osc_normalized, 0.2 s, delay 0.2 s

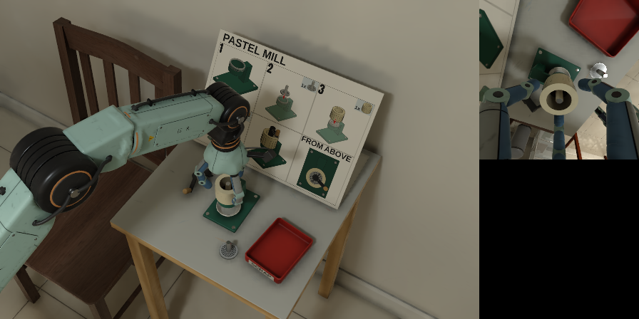R 608 -8 108, 0 -1 -100, -98 -21 0, 69, tips 0 -43 146, 37 21 147, -37 21 147. Base. Camera 136 -567 1128, 42 46 -79, 74 -67 0

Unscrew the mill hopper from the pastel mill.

[0.000, 0.000, 0.000, 0.000, 0.000, 0.000, 0.18, 0.000, 0.000, 0.000, -0.004, -0.008, 0.000, 0.009, -0.002, 0.000, 0.000, 0.000, 0.000]
